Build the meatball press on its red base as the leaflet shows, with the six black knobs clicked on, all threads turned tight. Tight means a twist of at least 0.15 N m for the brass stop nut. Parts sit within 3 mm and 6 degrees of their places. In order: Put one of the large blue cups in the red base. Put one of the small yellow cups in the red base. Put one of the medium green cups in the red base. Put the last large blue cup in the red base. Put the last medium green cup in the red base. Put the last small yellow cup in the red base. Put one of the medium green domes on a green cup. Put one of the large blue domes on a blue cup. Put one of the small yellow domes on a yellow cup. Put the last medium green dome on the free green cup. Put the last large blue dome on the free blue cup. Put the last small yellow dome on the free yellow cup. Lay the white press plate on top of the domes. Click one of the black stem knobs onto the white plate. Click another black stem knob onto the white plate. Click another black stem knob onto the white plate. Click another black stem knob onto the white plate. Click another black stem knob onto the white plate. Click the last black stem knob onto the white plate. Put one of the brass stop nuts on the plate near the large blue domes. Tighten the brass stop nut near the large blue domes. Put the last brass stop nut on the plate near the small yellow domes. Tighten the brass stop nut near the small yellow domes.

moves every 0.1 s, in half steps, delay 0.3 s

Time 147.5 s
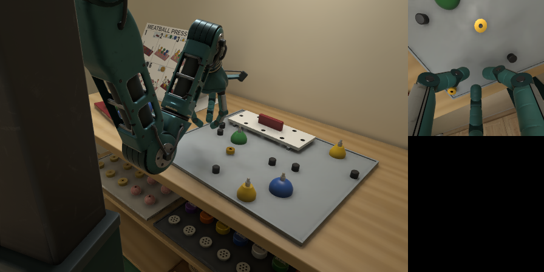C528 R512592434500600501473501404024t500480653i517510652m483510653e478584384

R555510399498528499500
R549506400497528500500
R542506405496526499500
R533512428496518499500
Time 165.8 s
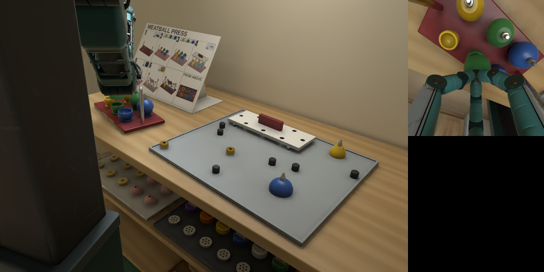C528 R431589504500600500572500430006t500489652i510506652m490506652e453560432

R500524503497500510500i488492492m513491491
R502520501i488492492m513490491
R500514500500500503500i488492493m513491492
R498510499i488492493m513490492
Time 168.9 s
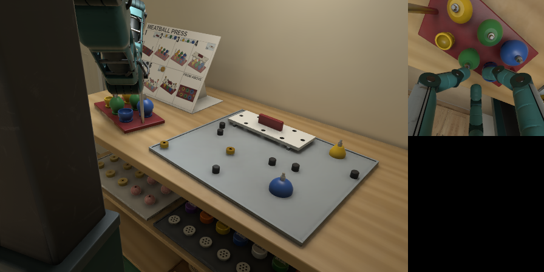C528 R441583503494600499565503424023t500480653i517510652m483510653e460559433

R599486458498528499500
R594494449498528499500
R588500441500528497500
R586506434500530497500
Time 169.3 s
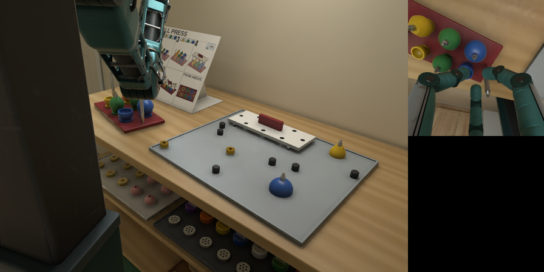C528 R462578496494600500548503412023t500480653i517510652m482510653e469563430

R582512428498530499500
R578514427498528499500
R575518425500528497500
R574520423500528497500
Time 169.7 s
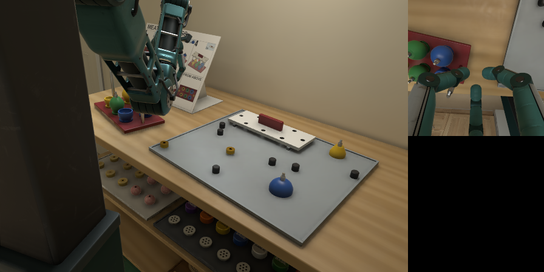C528 R480579483495600502528503404023t500480653i517510652m482510653e477569421

R573520421498526499500
R572520419498526499500
R572520422500528497500
R572518422500528497500
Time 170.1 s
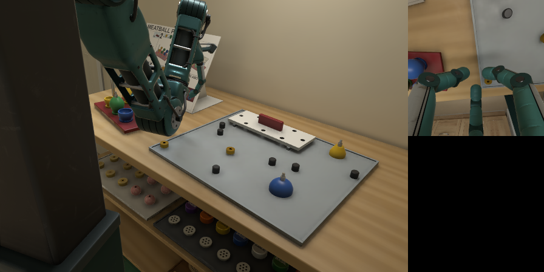C528 R496583467496600503509504400023t500480653i517510652m482510653e482576409

R572516422498526499500
R571516421497526497500
R572514419497526497500
R571514421498526499500
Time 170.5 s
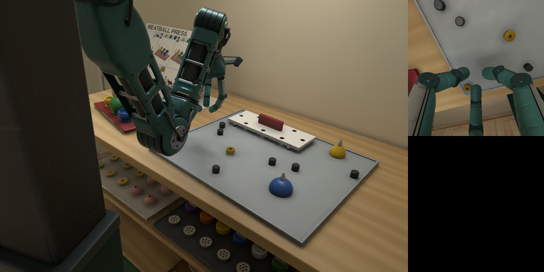C528 R512586450498600504488504401023t500480653i517510652m482510653e485580397

R571514421497526500500
R572514419496526499500
R572514419496526499500
R572512419497526497500
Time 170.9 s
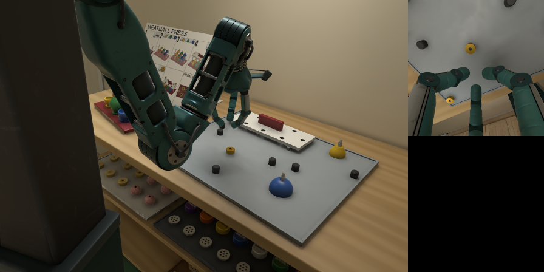C528 R527590433499600504470503405023t500480653i517510652m482510653e487582388

R570512418497526497500
R569512420496526499500
R566516423496526499500
R558520436498522499500
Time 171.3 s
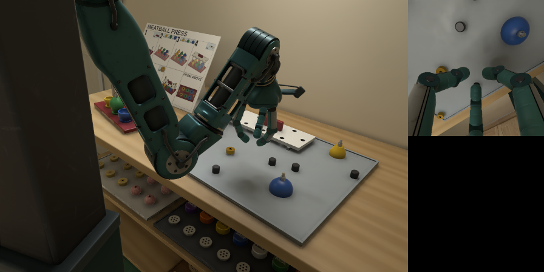C528 R542592416500600502452502412023t500480653i517510652m482510653e491582382

R539524457498514499500
R520520477498508499500
R507510492
hold
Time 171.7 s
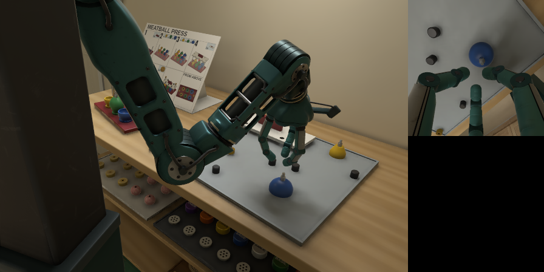C528 R554596402499600501439500421023t500480653i517510652m482510653e494581377

hold
hold
hold
R497520500
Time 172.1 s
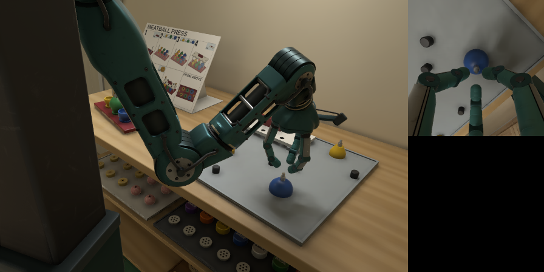C528 R555598401500600500438500422023t500480653i517510652m482510653e493581377

R496538499
R496542499
R498534499
R498520499
hold
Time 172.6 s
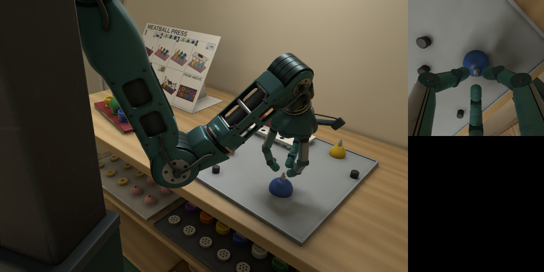C528 R554603401500600500438500422023t500480653i517510652m482510653e490583376

hold
R500500500t500503500i498499500m503498500
Rt500506500i496497500m505497500
Rm505497500
Rt500506500i495497500m505497500
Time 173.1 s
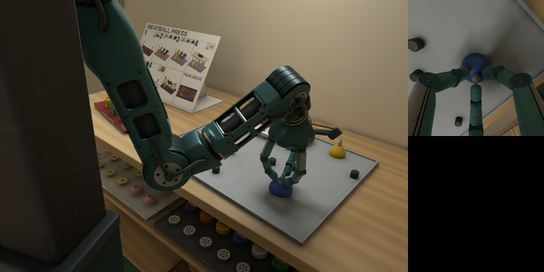C528 R554606401500600500438500422023t500480653i517510652m482510653e488583376

Rt500506500i495497500m505497500
Rt500501500i495497500m506497500
Rt500502499i498499499m503498498
Rt500508496i491495495m510494494
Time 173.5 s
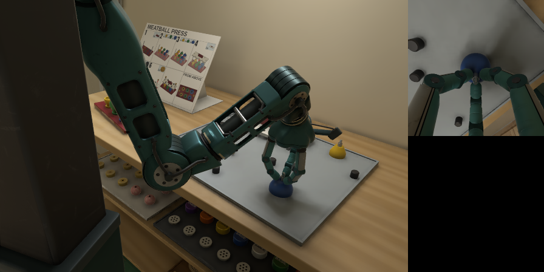C528 R554606401500600500438500422011t500487653i512507653m488507653e488583376

hold
Rt500508496i491495495m510494494
Rt500509496i490494494m510494494
Rt500509495i489494493m511493493
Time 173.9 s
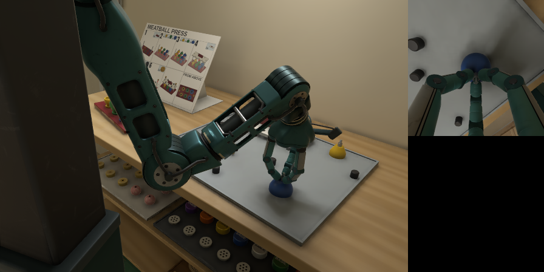C528 R554606401500600500438500422008t500488653i511506653m489506653e488583376

Rt500510495i488493493m512493493
R500496500t500511494i487493492m513492492
R500476500t500512494i486492491m514492491
R497456503500498500500i485491491m515491491
R488446516500494500500t500513493i484491490m516491490
R474446533500490500500t500514492i483490489m517490489
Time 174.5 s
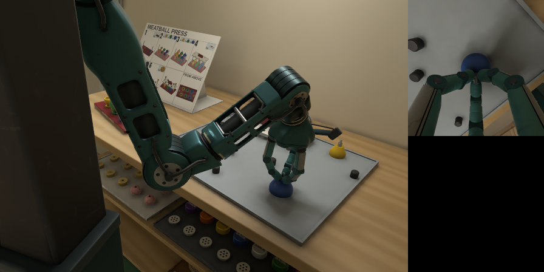C528 R554606401500600500438500422007t500489652i510506652m490506653e489583376

R453456557500484500500t500515492i482490488m518490488
R436470574500478500500
R427480585501474498500
R426486587501472498500
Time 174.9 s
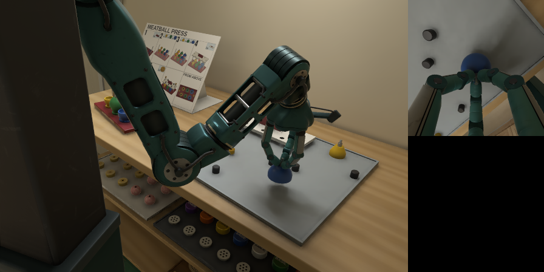C528 R550595405501600500442501418006t500489652i510506652m490506652e492581379

R426488587503472500500
R427486588503472500500
R427484588503472500500
R426484587502474501500
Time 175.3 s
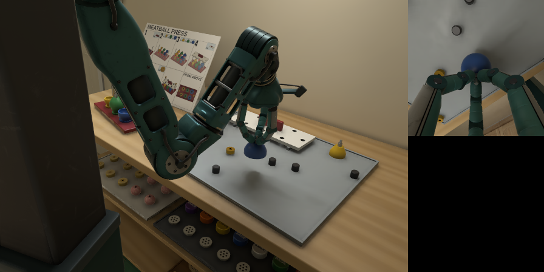C528 R535591423502600501459501409006t500489652i510506652m490506652e488582386

R426486584502474501500
R424484585502472501500
R427484585503472500500
R424482585503472500500
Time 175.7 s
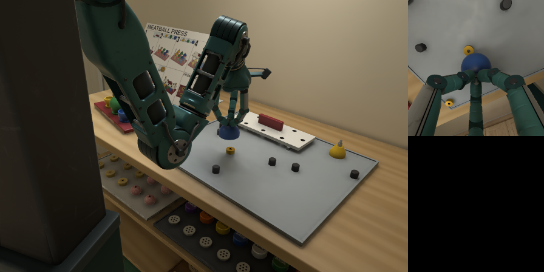C528 R519588442502600502478502403006t500489652i510506652m490506652e485581394

R426484584500472500500
R426482584500470500500
R424484585502470501500
R423484584503470500500
